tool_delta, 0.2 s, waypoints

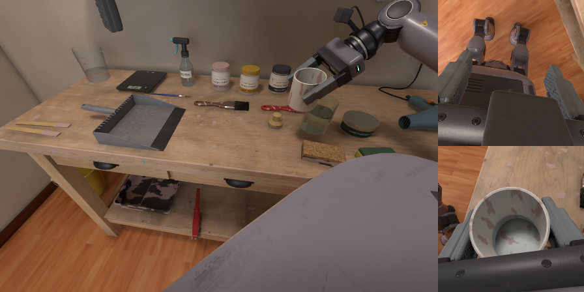R 205 214 444, -74 68 -3, -18 -15 97, 74. L -137 26 165, 0 100 0, 81 0 59, 94. Camera 400, 0 68 73, 100 0 0

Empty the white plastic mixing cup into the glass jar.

R477534471496490488490 L500500500
